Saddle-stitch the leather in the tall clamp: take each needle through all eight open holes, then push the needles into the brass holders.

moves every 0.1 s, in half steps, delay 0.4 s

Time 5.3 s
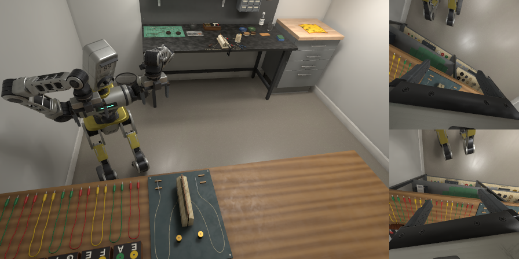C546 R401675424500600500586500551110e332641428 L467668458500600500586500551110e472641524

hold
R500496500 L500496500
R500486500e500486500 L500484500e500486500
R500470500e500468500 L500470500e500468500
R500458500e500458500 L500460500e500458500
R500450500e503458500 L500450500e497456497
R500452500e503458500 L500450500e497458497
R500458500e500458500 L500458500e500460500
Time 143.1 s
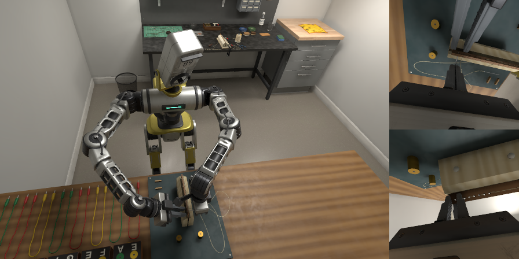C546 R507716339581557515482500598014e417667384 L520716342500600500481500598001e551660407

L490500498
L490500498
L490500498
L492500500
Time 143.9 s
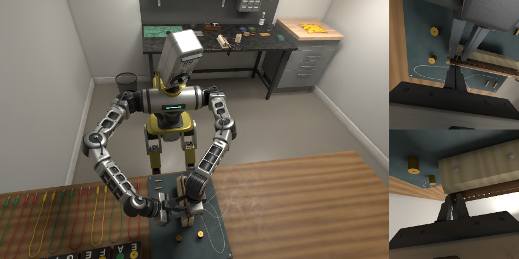C546 R507716339581557515482500598014e417667384 L515716341500600500481500598001e547661406

hold
hold
hold
R500500500500500500486
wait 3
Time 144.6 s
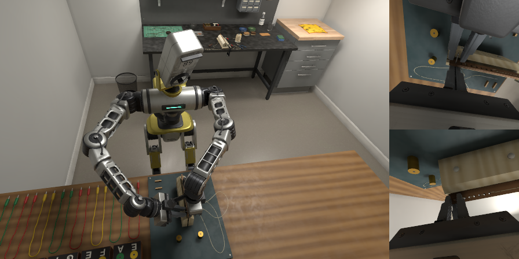C546 R507716339581557515482500598014e417667384 L514716341500600500481500598001e546661406

hold
hold
L500500500500500500510
hold
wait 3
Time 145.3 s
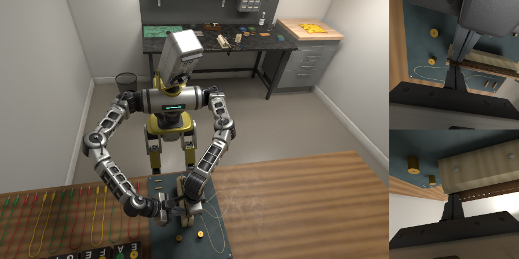C546 R507716339581557515482500598001e417667384 L514716341500600500481500598001e546661406

hold
hold
R497500500 L500500500498500504500
R494500500 L500500500497500511500
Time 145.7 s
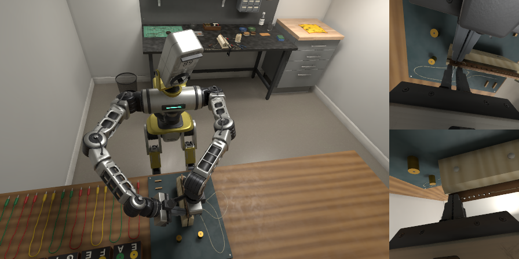C546 R507716339581557515482500598001e417667384 L514716341500600500481500598010e546661406

R493500498 L500500500497500520500
R490500498 L500502500495500530500
R489500497 L500502500493500539500
R489500497 L500500500491500546500
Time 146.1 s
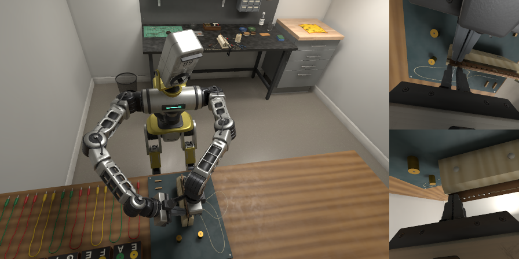C546 R507716339581557515482500598001e416667384 L514716341498600499482500598010e549660406

R489500497 L499500501491500549500
R487500498 L497500500491500549500e567534525
R487500498 L499500499491502549500
R489500497 L499500499491500546500
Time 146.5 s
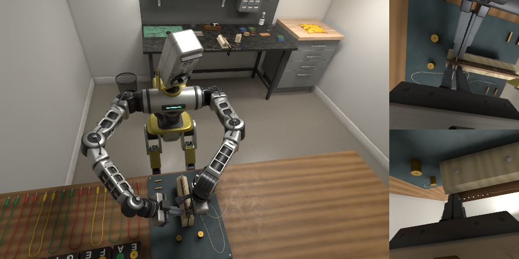C546 R505716339581557515482500598001e415668384 L514716341478597496481500598010e559662408

R489500497 L500500500492500538500
R490500498 L500498500495500530500
R492500500 L497500500497500520500
R494500500 L499502499497500511500
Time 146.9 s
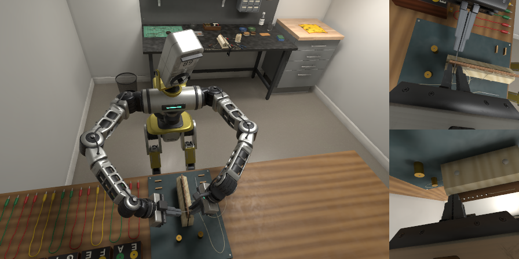C546 R502716339581557515482501598001e414668385 L514716341444582490482500598010e574671413

R497500500 L500500500
hold
hold
hold
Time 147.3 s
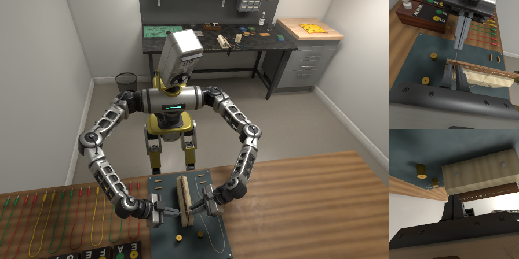C546 R500716338581557515482500598001e412668385 L514716341426566486482500598010e580679416

hold
L500500500501500501489
hold
R500500500 L500500500500500500500
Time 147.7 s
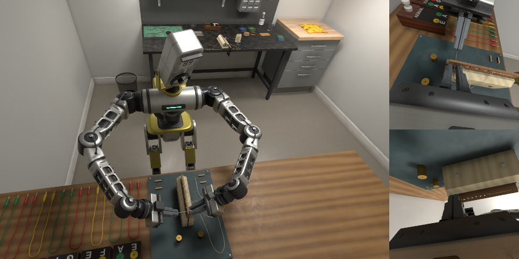C546 R500716338581557515482500598001e412668385 L514716341425565486482500598010e580680416

hold
hold
hold
hold
R500500500500500500510
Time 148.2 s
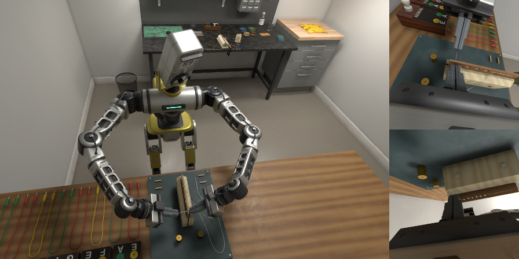C546 R500716338581557515482500598001e412668385 L514716341425564486482500598001e580680416

hold
hold
hold
hold
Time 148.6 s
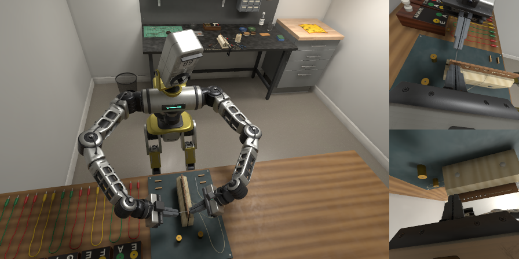C546 R500716338581557515482500598001e412668385 L514716341425564486482500598001e580680416

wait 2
R500500500500500503500
R501500499500500508500
R506500500498500518500
R508502503493500528500
R510502505492500538500
